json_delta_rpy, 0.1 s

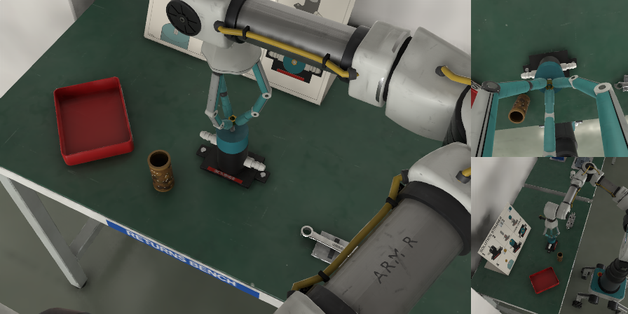R 532 6 138, 0 0 -100, -62 -79 0, 8, tips 0 -11 198, 9 6 199, -8 4 200. Base. Camera 39 -253 845, 50 26 -83, 45 -89 0

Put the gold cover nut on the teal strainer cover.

{"arm": {"position": {"x": 0.0, "y": 0.2, "z": -1.9}, "grip": 0.00}}
